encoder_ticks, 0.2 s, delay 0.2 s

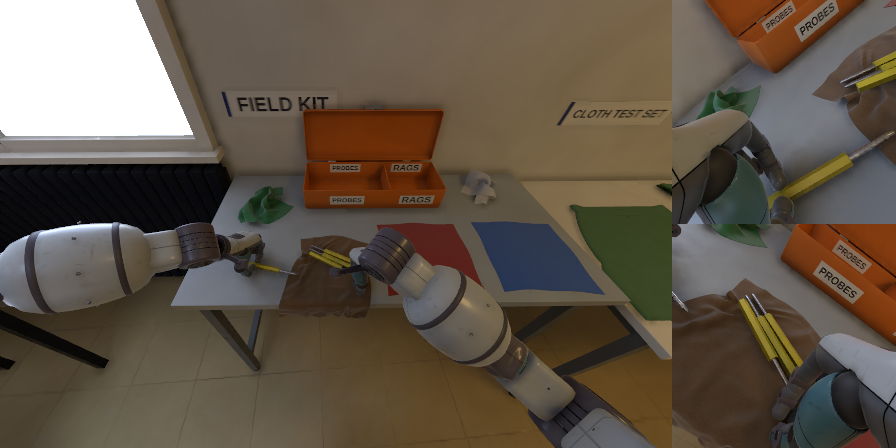R joints 45 30 -42 126 20 -99 47, 552 -67 842, -17 -1 -99, 98 8 -17, 6, tips 21 45 154, 29 71 155, 6 71 155. L joints 91 65 -96 118 35 -49 61, 637 254 823, -1 0 -100, -98 22 1, 1, tips 25 -41 133, 28 -70 136, 8 -56 78. Torso joints 482. Base. Head 0 45. Camera 196 0 1447, 71 0 -71, 0 -100 0
2560,2386,1574,3484,2276,917,2580,6,21,45,154,29,71,155,6,71,155,3078,2788,956,3389,2451,1494,2746,1,25,-41,133,28,-70,136,8,-56,78,482,0,0,2048,2049,2561

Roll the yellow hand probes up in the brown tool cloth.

2557,2405,1585,3483,2296,933,2560,7,21,45,153,30,74,156,5,70,155,3079,2787,956,3388,2451,1493,2746,0,26,-46,131,28,-65,134,8,-56,78,482,0,0,2048,2049,2560
